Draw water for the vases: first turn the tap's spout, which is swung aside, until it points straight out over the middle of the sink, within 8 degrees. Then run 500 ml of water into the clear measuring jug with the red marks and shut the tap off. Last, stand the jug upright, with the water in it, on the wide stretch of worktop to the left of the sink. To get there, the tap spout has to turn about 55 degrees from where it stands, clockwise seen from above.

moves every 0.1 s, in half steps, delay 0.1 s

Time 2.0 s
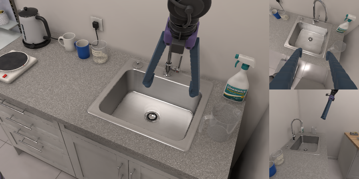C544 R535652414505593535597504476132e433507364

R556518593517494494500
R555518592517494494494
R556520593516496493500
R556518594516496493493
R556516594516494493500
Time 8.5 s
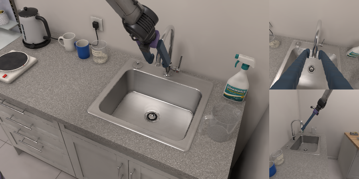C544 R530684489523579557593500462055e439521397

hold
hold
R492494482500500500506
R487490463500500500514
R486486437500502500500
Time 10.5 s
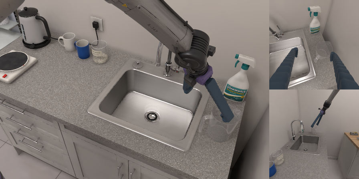C544 R582693424537588531563502422175e458535375

R547506460496514499500
R530502471498510499500
R515500484499506497500
R504498495
hold
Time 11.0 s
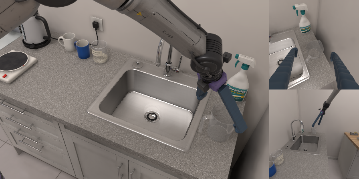C544 R589695418538588527557501418180e462540374

hold
R505514504
R513534509500500500494
R526558516
R533572519500500500495
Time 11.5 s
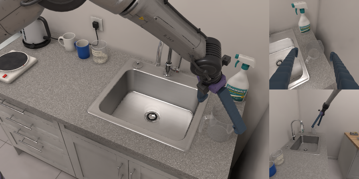C544 R592702420538588527557500418174e466546376

R535576520
R533572521
R524554516
R515534510
R507512505
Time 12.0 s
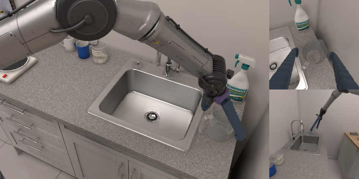C544 R600719425538589526557500418169e474563379

hold
hold
R501496498501500498460
R501496498500500500460
R499496497500500500460
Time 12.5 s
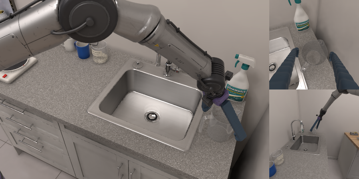C544 R600720425538588527557500418146e474563379

R498496499500500500474
hold
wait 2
R501498498500500500495
hold
hold
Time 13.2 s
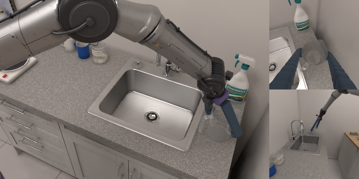C544 R600720425538588527557500418124e474563379

hold
R498478499
R498458499
R498448499
R499454497
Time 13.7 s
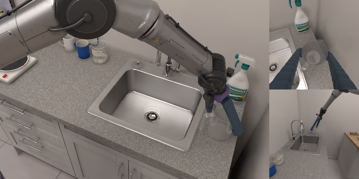C544 R600713425539588527557500418124e472559379

R501472498
hold
hold
hold
R481494510500496500500
